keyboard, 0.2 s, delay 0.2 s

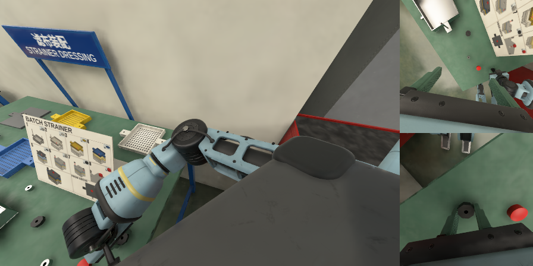R -263 569 60, -6 100 5, -58 0 -81, 35. L -510 207 11, 0 100 0, 85 0 52, 110. Base. Head -32 46. Camera 583, 0 72 70, 100 0 0

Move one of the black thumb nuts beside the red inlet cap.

R> z23
